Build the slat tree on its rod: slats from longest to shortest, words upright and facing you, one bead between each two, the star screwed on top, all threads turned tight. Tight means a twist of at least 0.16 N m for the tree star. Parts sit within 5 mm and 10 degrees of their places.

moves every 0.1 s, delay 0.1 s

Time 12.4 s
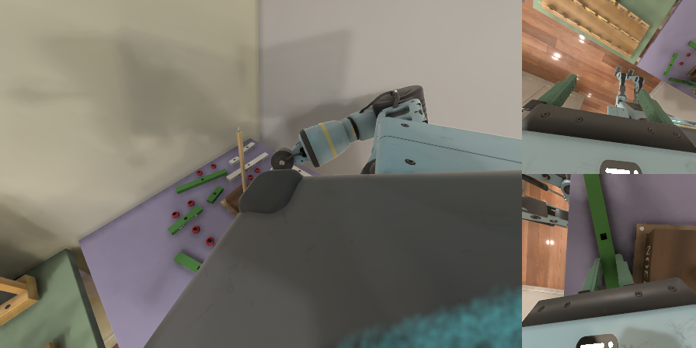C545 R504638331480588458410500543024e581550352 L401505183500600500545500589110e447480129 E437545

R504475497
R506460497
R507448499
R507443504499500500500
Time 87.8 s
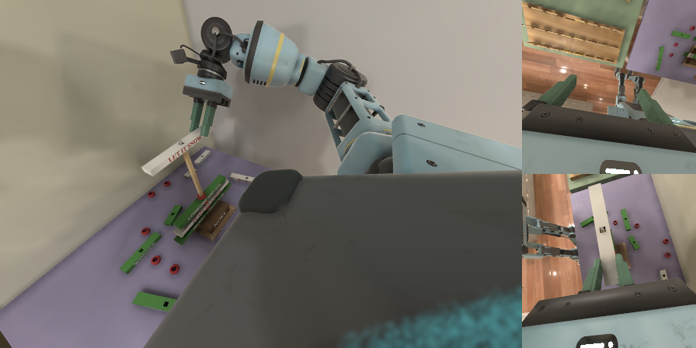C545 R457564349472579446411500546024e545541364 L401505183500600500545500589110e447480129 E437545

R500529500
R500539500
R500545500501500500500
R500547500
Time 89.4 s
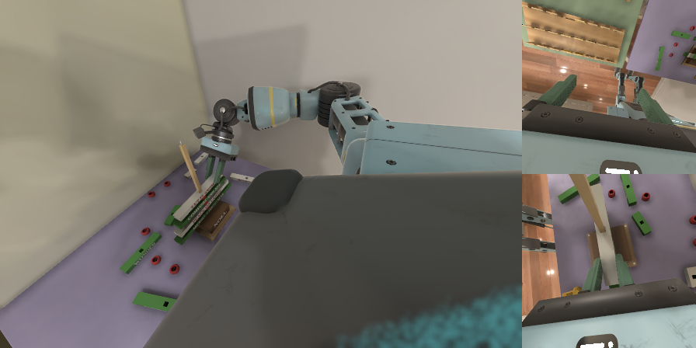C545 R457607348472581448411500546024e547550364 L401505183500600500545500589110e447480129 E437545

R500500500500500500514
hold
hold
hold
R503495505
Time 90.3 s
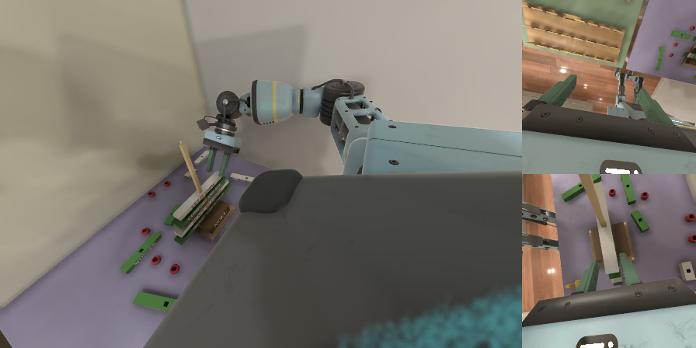C545 R461602354474581447410500544038e549549363 L401505183500600500545500589110e447480129 E437545

R531499514497484501500
R534511507496478501500
R539518503496473501500
R542522502495470500500
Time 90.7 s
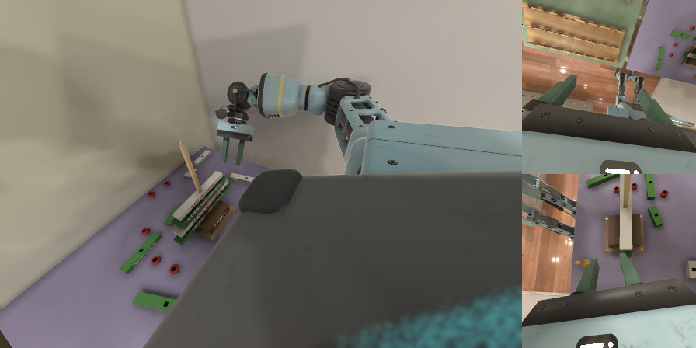C545 R474601361486578439403500522038e552549363 L401505183500600500545500589110e447480129 E437545

R543523502495469499500
R544525503495470499500e495504501
R547528504495473499500
R542530504496479499500
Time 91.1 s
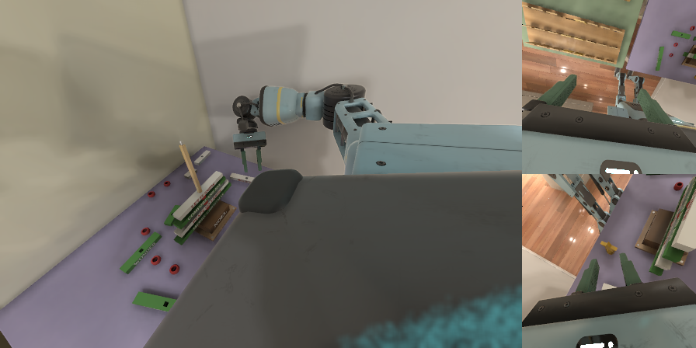C545 R493611362516573433403500477038e551552363 L401505183500600500545500589110e447480129 E437545

R530532503498487499500
R517529502499493499500
R507522501
R501513500501499500500
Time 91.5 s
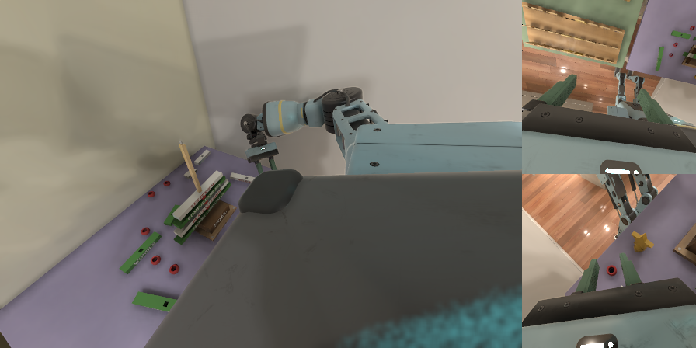C545 R507623363531570435410500456038e551554363 L401505183500600500545500589110e447480129 E437545

R500505500
hold
R500500500500500500500
hold
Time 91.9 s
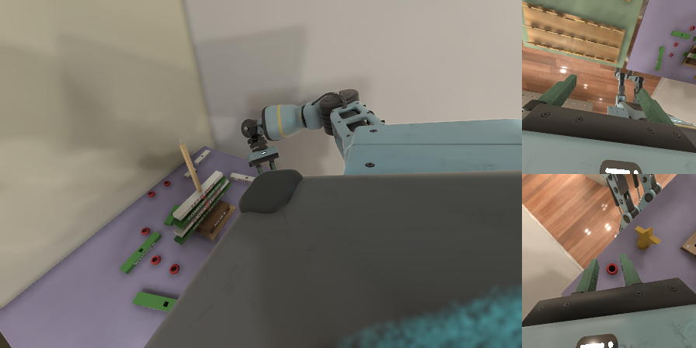C545 R508627363532570436410500455038e550555363 L401505183500600500545500589110e447480129 E437545

R500504500
R500511500
R500516500
R500518500
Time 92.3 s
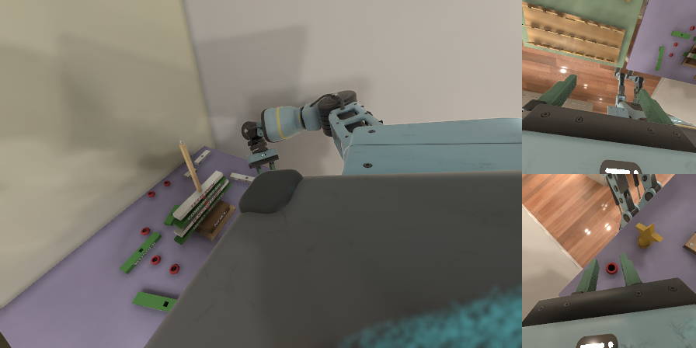C545 R508630363532570436411500455038e549556363 L401505183500600500545500589110e447480129 E437545

R501517500
R500514500
R500510500
R500507500
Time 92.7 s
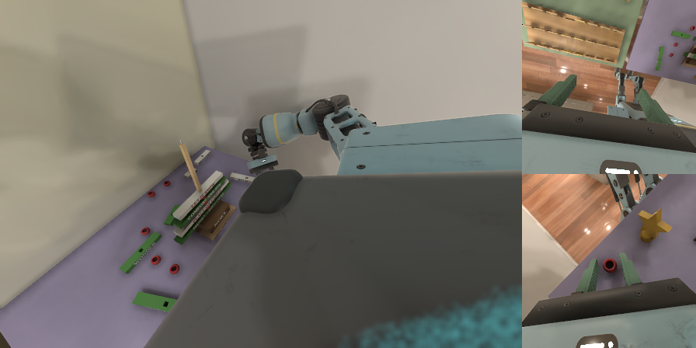C545 R508637363532570436411500455038e547559363 L401505183500600500545500589110e448480129 E437545

hold
R500501500
R500500500500500500474
hold
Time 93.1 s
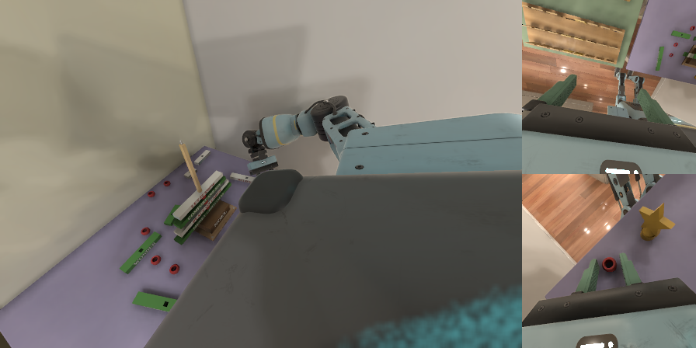C545 R508638363532570436411500455038e546560363 L401505183500600500545500589110e448480129 E437545

hold
hold
R500493500
R499480499
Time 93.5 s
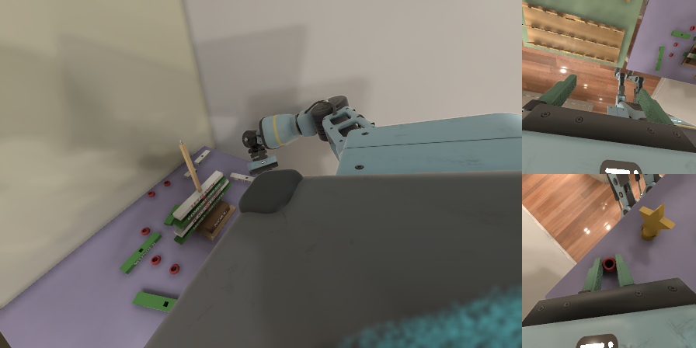C545 R508638363532570436411500455024e546560363 L401505183500600500545500589110e448480129 E437545

R495463497500501500500
R491449494500503500500
R484443489500504500500e511481500
R476444483499506500500
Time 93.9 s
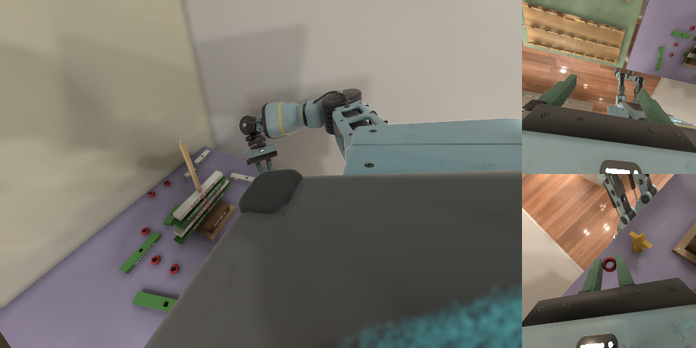C545 R505620361530570436409500458024e551555363 L401505183500600500545500589110e447480129 E437545

R470447479499508500500
R467450477499510500500
R464450476499510500500
R463451476499511500500
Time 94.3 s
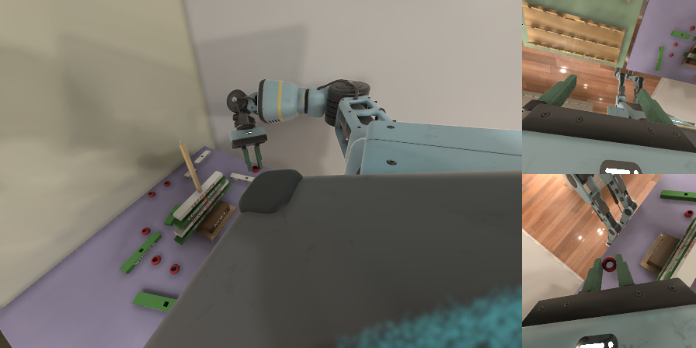C545 R491598352521570432405500470024e552550363 L401505183500600500545500589110e447480129 E437545

R464452476499511500500
R464451476499511500500e484488502
R464451475500509500500e479485502
R464451476500508500500e477485501
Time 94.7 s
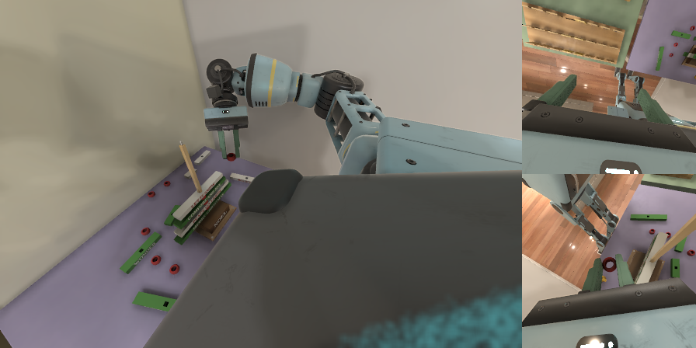C545 R475576341510570429401500486024e546546364 L401505183500600500545500589110e447480129 E437545

R465454477499507500500
R466458479499506500500
R468470482500505500500
R469484487500504500500
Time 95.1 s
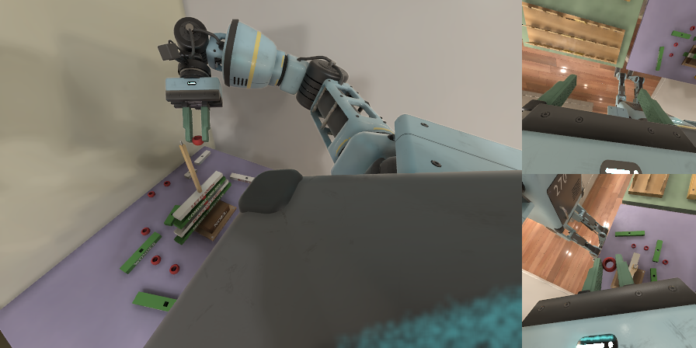C545 R460557332503570428400500495024e534539364 L401505183500600500545500589110e447480129 E437545

R474497493
R482506498
R490508500
R496504501
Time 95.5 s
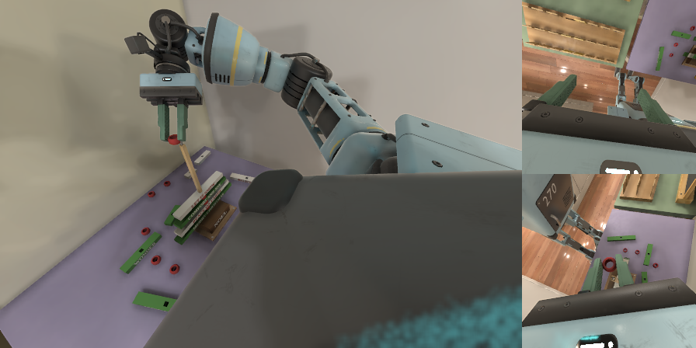C545 R450556329502570428400500498024e524538363 L401505183500600500545500589110e448480129 E437545

hold
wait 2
R501501501
R501501503
R501500505
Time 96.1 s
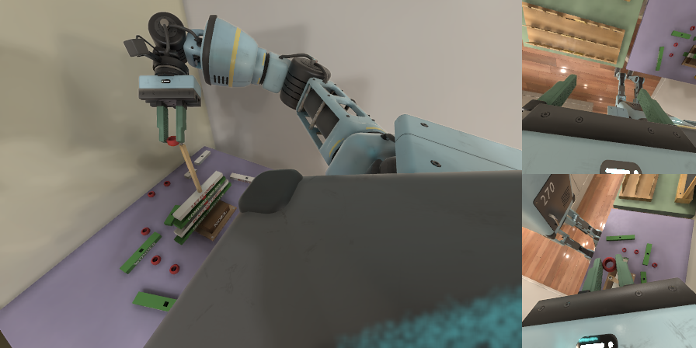C545 R449557329501570428400500498024e523538363 L401505183500600500545500589110e447480129 E437545

R501500506
R501500506
R501500505
R501500505
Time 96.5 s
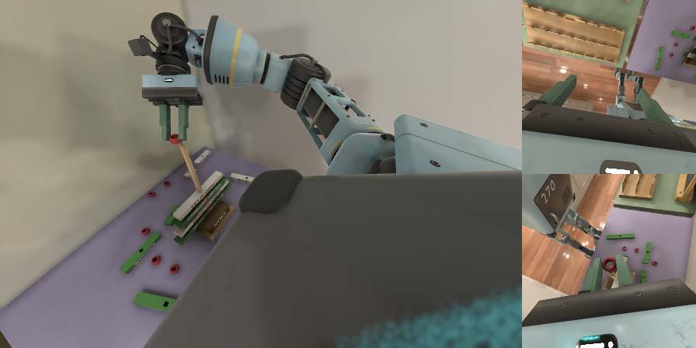C545 R450557332501570428400500498024e523538363 L401505183500600500545500589110e447480129 E437545

R501501506
R501502505
R501503503
R500504502e503498500
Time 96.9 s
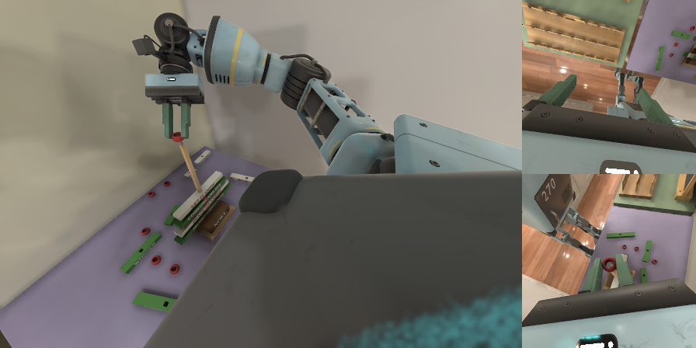C545 R450557334502570428400500498024e523539363 L401505183500600500545500589110e447480129 E437545

R500505501
R500505500
R500506500
R500506500
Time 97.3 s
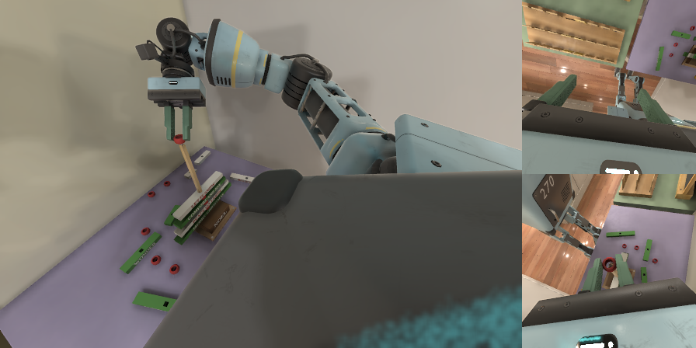C545 R450559334501570428400500498024e524538363 L401505183500600500545500589110e447480129 E437545

R500506500
R500505500
R500505500
R500505500
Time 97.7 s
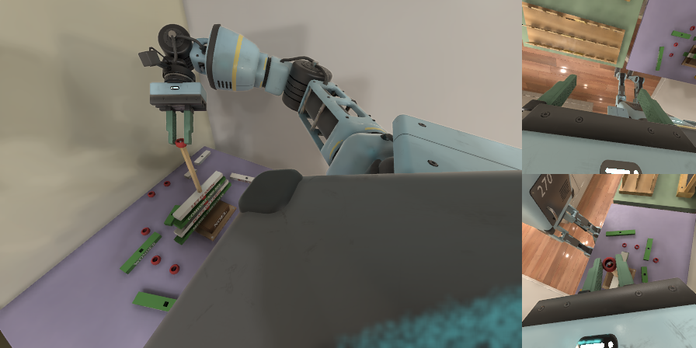C545 R450562334502570428400500498024e524539363 L401505183500600500545500589110e447480129 E437545

R500505500
R500504500
hold
R500501500
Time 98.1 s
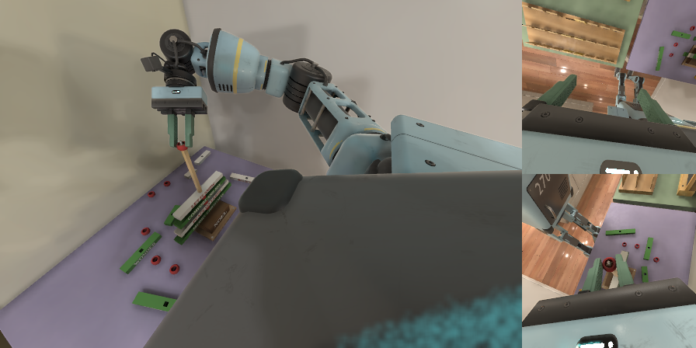C545 R450564334501570428400500498024e524540363 L401505183500600500545500589110e447480129 E437545

hold
hold
R500508500
R500517500
R500527500
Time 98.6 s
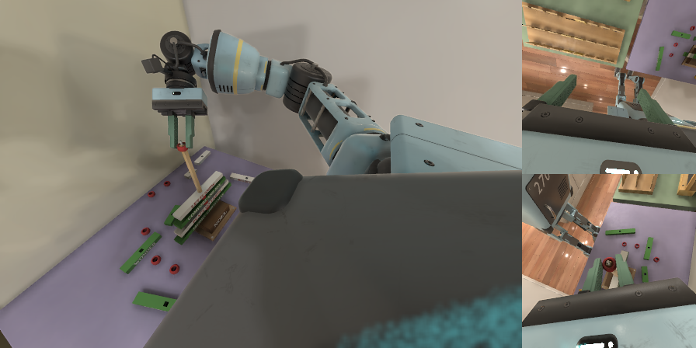C545 R450565334501570428400500498024e525541363 L401505183500600500545500589110e447480129 E437545

R500535500
R500542500
R500544500e504512500
R500541500e502510500
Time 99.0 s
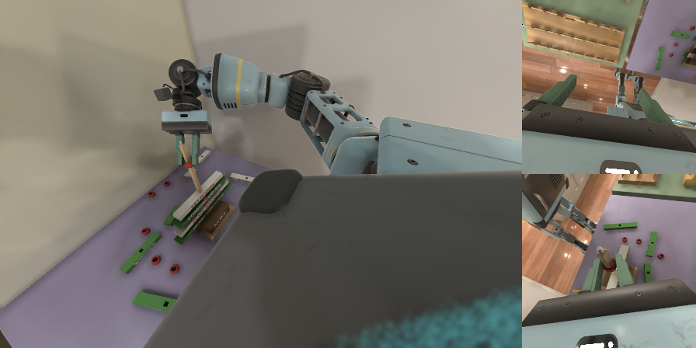C545 R451580334502570428400500497024e526547364 L401505183500600500545500589110e447480129 E437545

R500536500e499510500
R500532500
R499526500
R500521500
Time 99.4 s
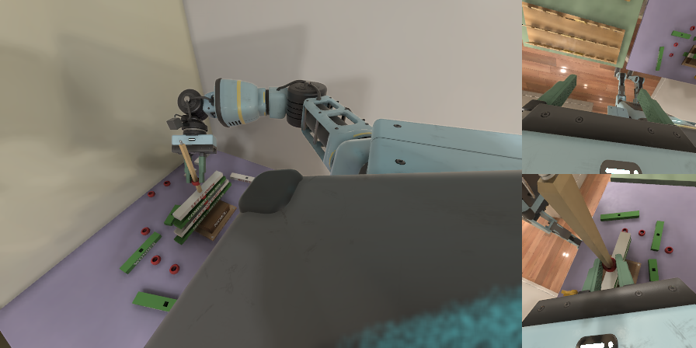C545 R451596334502570428400500497024e526551363 L401505183500600500545500589110e448480129 E437545

R500516500
R500510500
R500506500
hold
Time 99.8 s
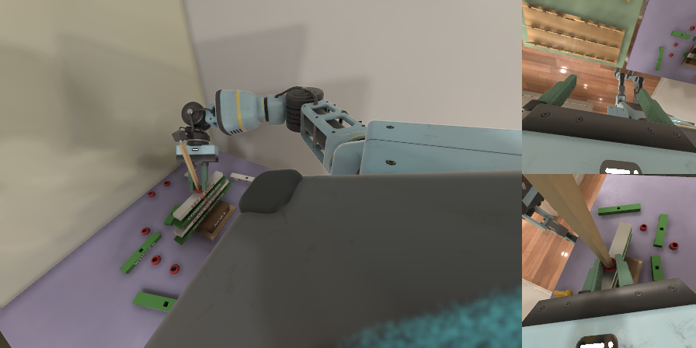C545 R451603334502570428400500497024e525554363 L401505183500600500545500589110e448480129 E437545

hold
R500501500500500500514
hold
hold
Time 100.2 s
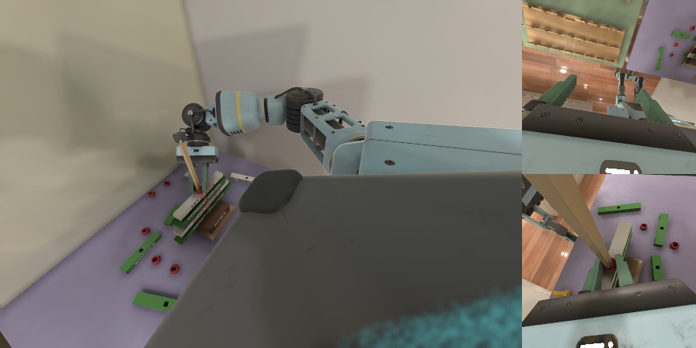C545 R451604334502570429400500497030e525554363 L401505183500600500545500589110e447480129 E437545

hold
R499498502500501500500
R497492511500502500500
R492484522501504500500
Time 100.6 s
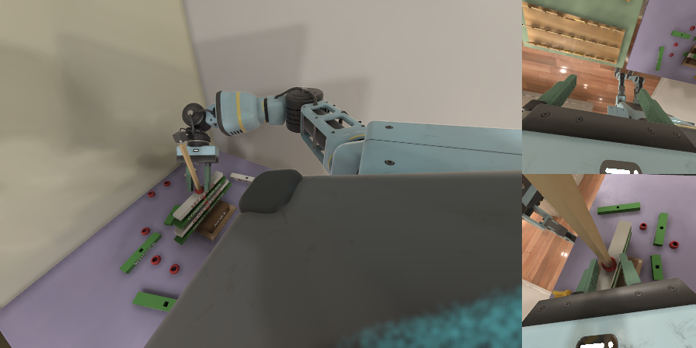C545 R451604335501570428400500498038e525554363 L401505183500600500545500589110e447480129 E437545

R480477526504511500500
R466475525507519499500
R457477517508525498500e487484498
R452480508509529498500
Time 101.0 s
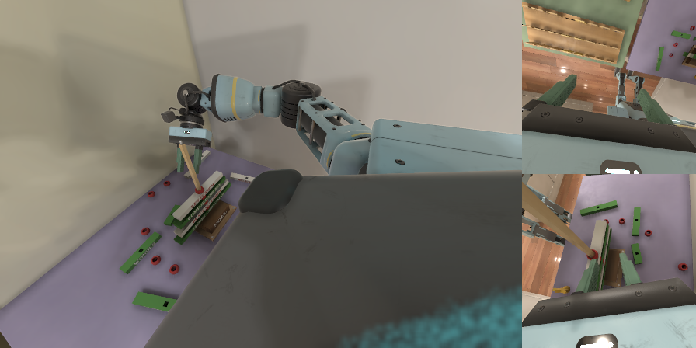C545 R440594346487575435402500519038e522550363 L401505183500600500545500589110e447480129 E437545

R453485500509530497500
R456489493508530496500
R464493486507528495500
R473496480506527496500
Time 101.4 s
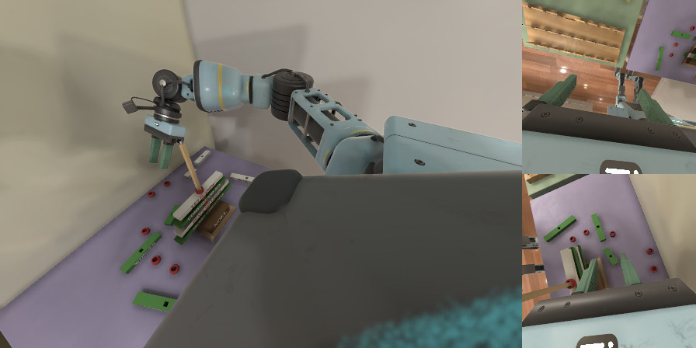C545 R420588345467583455420500560038e516544361 L401505183500600500545500589110e447480129 E437545

R483500474504525496500
R490502471503523497500e494484497
R496505468502520497500
R501506465501519497500
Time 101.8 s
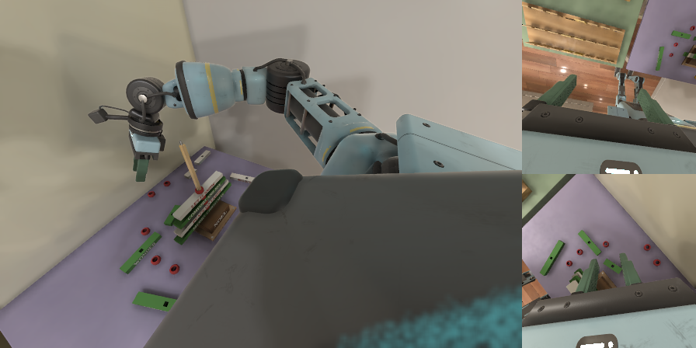C545 R413588333459587474446499584038e512538360 L401505183500600500545500589110e447480129 E437545

R505509463501518498500
R508510461500517499500
R512511460500516499500
R513512460500515498500
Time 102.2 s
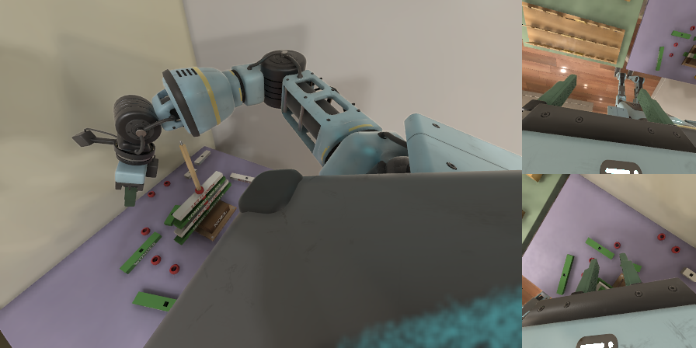C545 R416592317456589486469499595038e509534358 L401505183500600500545500589110e447480129 E437545

R515514459500515498500
R517515459499515499500
R522518458499515500500
R526521457500515500500e473504487
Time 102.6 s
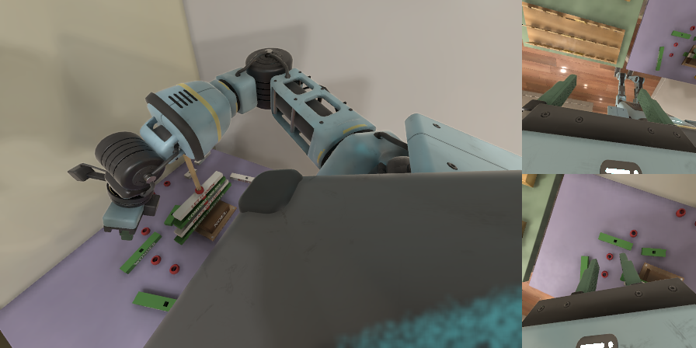C545 R423598299455589496491500600038e502533355 L401505183500600500545500589110e447480129 E437545

R531525457500513500500e470508484
R534528458500511500500e469516483
R535531462499509501500e469524479
R533534467499507501500e471530478
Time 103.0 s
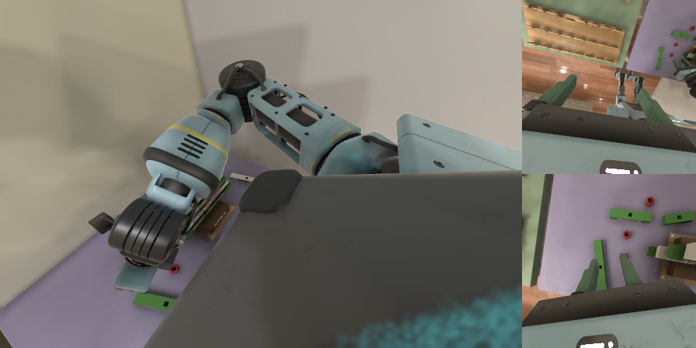C545 R437609280454589504508500600038e489537348 L401505183500600500545500589110e447480129 E437545

R526532475500506501500e476531481
R518529483500504501500e483528484
R510524490500502500500
R504517496
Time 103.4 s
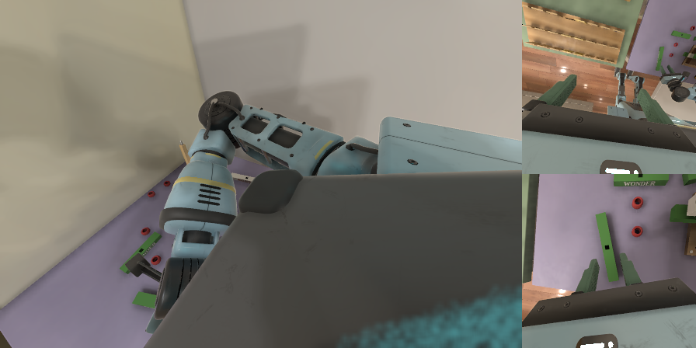C545 R447622270453588507516500599038e479550340 L401505183500600500545500589110e447480129 E437545

R501509499
R501503500
hold
hold
R500508500
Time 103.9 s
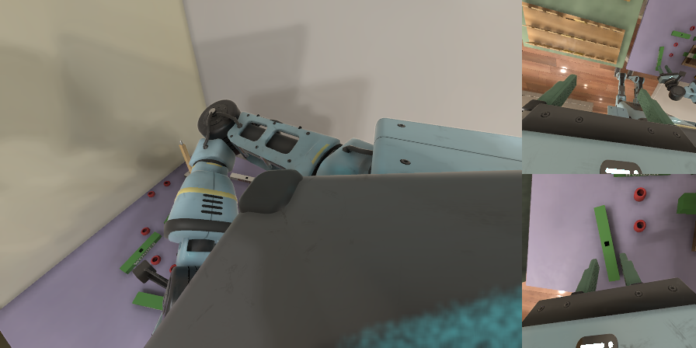C545 R448626269454588507516500599038e478554339 L401505183500600500545500589110e447480129 E437545

R500516500
R500520499
R500520499e499512497
R500518500e499508497
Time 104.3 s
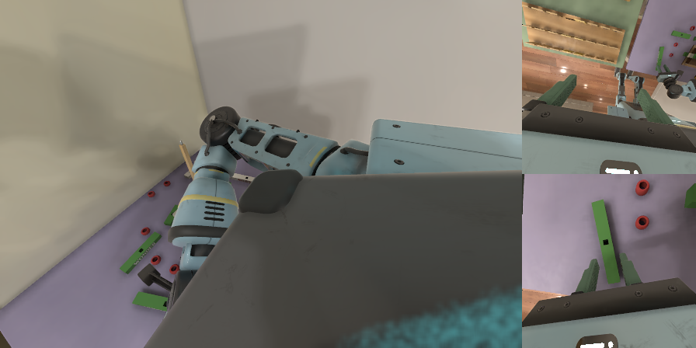C545 R448631269454588507516500599038e478558338 L401505183500600500545500589110e447480129 E437545

R500514500
R501509500
R500505500
hold
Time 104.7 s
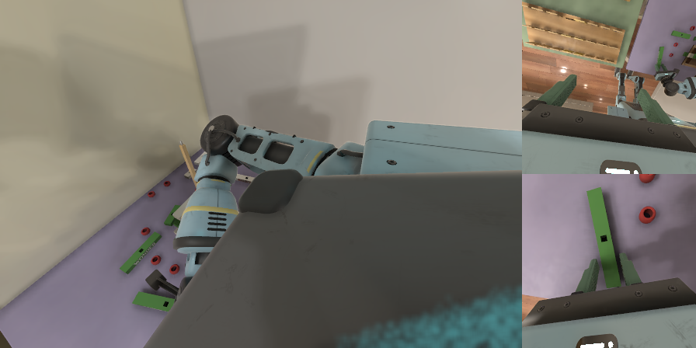C545 R448638269454588507516500599038e478562337 L401505183500600500545500589110e447480129 E437545

R500501500500500500474
hold
hold
hold
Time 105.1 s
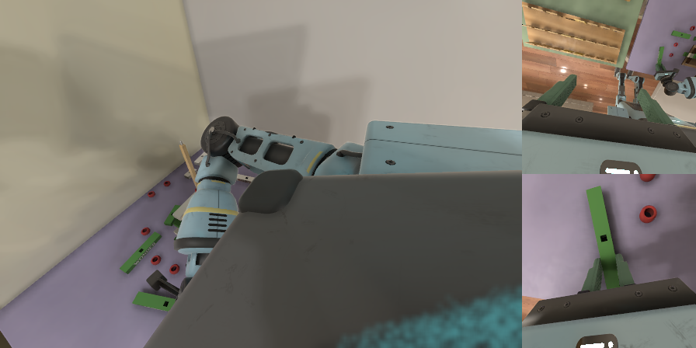C545 R448639269454588507516500599025e478562337 L401505183500600500545500589110e447480129 E437545

R500497500
R500485501
R500470502500499500500
R499454506500496500500e506463513
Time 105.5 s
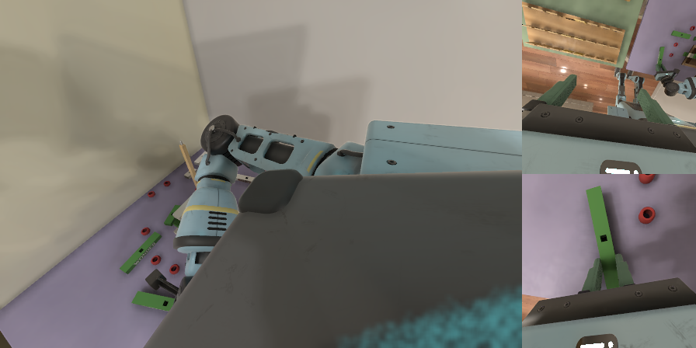C545 R448636269454588507516500599024e478561338 L401505183500600500545500589110e447480129 E437545

R498443511500493500500e514449519
R497439518500488500500e530443527
R497441523500484499500e544448530
R499447526500482499500e554457530
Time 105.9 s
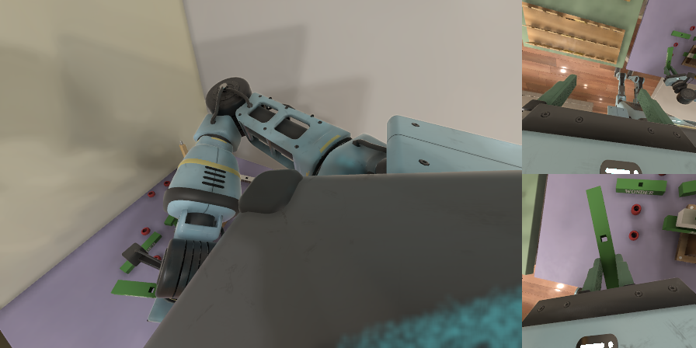C545 R447613274453588502505500600024e485541346 L401505183500600500545500589110e448480129 E437545

R501453527500481500500e558467526 Le500498499
R502459526500481501500e557478520
R504465524500482500500e552489516
R506468524500482500500e548496512
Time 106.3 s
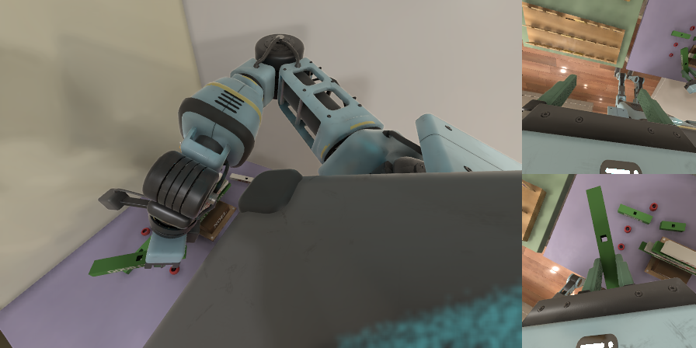C545 R447592286454588489477500597024e509526357 L401506183500600500545500589110e447480129 E437545

R507470524500482500500e543500509
R509472525501482500500e539504507
R510472526501481500500e534505504
R511470528500480500500e532506503
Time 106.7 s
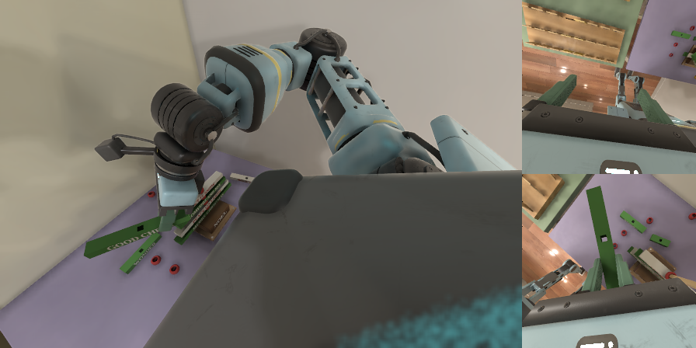C545 R450578296459588478453500588024e529526361 L401505183500600500545500589110e447480129 E437545

R512468531500480500500e528507502
R513466536500479500500e524506501
R514465541500478500500e518504500
R512468547500479500500e511503500
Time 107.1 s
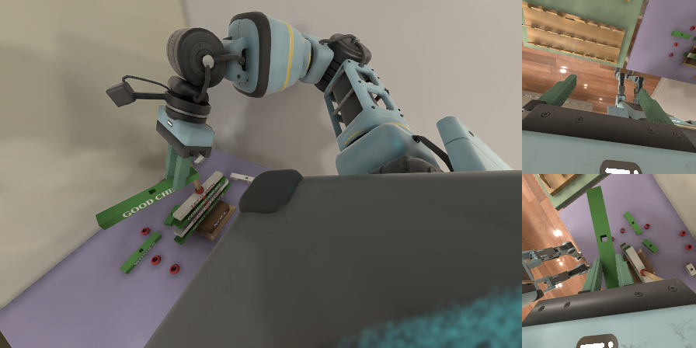C545 R455564310467588466429500570024e542528362 L401505183500600500545500589110e447480129 E437545

R509477550501481500500e505501500
R505492546501487500500
R500503539501493499500
R498509528501496499500
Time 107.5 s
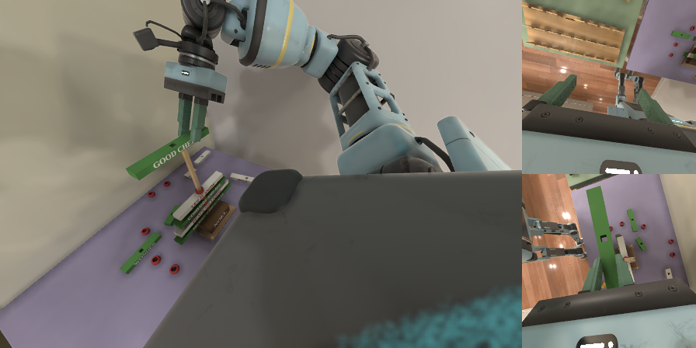C545 R459554331476588458413499549024e545530362 L401505183500600500545500589110e447480129 E437545

R497508517
R498505508
hold
hold
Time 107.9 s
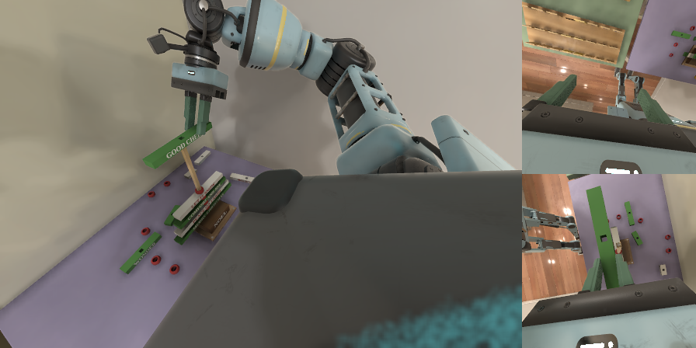C545 R459557340478588458411500546024e544531363 L401505183500600500545500589110e447480129 E437545

R500500500
hold
R499500502
R497500504
R496500504
